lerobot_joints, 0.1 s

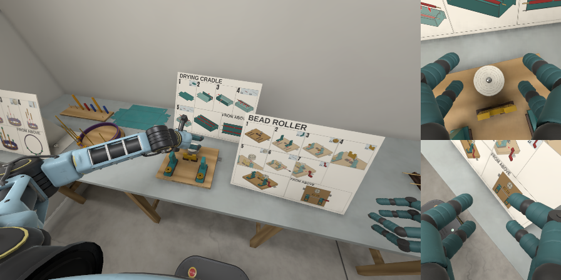R joints -45 41 61 127 -75 83 -142, 331 -373 195, 47 57 -67, 77 -64 -1, 38, tips 18 -27 131, 19 27 131, -19 27 131, -19 -27 131. L joints 46 59 -63 117 -148 55 -41, 555 190 112, 70 -18 -69, -25 -97 0, 69, tips 19 42 131, 19 -42 131, -19 -42 131, -19 42 131. Torso joints 677. Base. Camera 130 16 596, 66 14 -74, 21 -98 0
{"right_j1.pos": -45.3, "right_j2.pos": 41.2, "right_j3.pos": 61.1, "right_j4.pos": 127.4, "right_j5.pos": -75.1, "right_j6.pos": 83.3, "right_j7.pos": -142.1, "right_grip.pos": 34, "right_thumb_x.pos": 18.4, "right_thumb_y.pos": -27.2, "right_thumb_z.pos": 130.7, "right_index_x.pos": 18.6, "right_index_y.pos": 27.4, "right_index_z.pos": 130.7, "right_middle_x.pos": -18.6, "right_middle_y.pos": 26.9, "right_middle_z.pos": 131.1, "right_ring_x.pos": -18.6, "right_ring_y.pos": -26.8, "right_ring_z.pos": 130.9, "left_j1.pos": 45.9, "left_j2.pos": 58.7, "left_j3.pos": -62.6, "left_j4.pos": 117.1, "left_j5.pos": -147.7, "left_j6.pos": 55.4, "left_j7.pos": -40.6, "left_grip.pos": 61, "left_thumb_x.pos": 18.7, "left_thumb_y.pos": 42.5, "left_thumb_z.pos": 131.4, "left_index_x.pos": 18.6, "left_index_y.pos": -42.4, "left_index_z.pos": 131.3, "left_middle_x.pos": -18.6, "left_middle_y.pos": -42.5, "left_middle_z.pos": 131.2, "left_ring_x.pos": -18.6, "left_ring_y.pos": 42.3, "left_ring_z.pos": 131.2, "t1.pos": 676.6, "forward.pos": 0.0, "left.pos": 0.0, "turn_left.pos": 0.0}

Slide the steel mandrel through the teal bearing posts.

{"right_j1.pos": -45.2, "right_j2.pos": 41.3, "right_j3.pos": 61.4, "right_j4.pos": 127.6, "right_j5.pos": -74.9, "right_j6.pos": 83.5, "right_j7.pos": -141.7, "right_grip.pos": 34, "right_thumb_x.pos": 18.6, "right_thumb_y.pos": -27.7, "right_thumb_z.pos": 130.7, "right_index_x.pos": 18.6, "right_index_y.pos": 27.2, "right_index_z.pos": 130.7, "right_middle_x.pos": -18.6, "right_middle_y.pos": 26.5, "right_middle_z.pos": 131.0, "right_ring_x.pos": -18.6, "right_ring_y.pos": -26.5, "right_ring_z.pos": 130.7, "left_j1.pos": 46.2, "left_j2.pos": 58.9, "left_j3.pos": -62.5, "left_j4.pos": 117.3, "left_j5.pos": -147.4, "left_j6.pos": 55.6, "left_j7.pos": -40.6, "left_grip.pos": 61, "left_thumb_x.pos": 18.7, "left_thumb_y.pos": 42.7, "left_thumb_z.pos": 131.4, "left_index_x.pos": 18.6, "left_index_y.pos": -42.0, "left_index_z.pos": 131.3, "left_middle_x.pos": -18.6, "left_middle_y.pos": -42.2, "left_middle_z.pos": 131.1, "left_ring_x.pos": -18.6, "left_ring_y.pos": 42.3, "left_ring_z.pos": 131.4, "t1.pos": 677.8, "forward.pos": -0.1, "left.pos": -0.1, "turn_left.pos": 0.0}
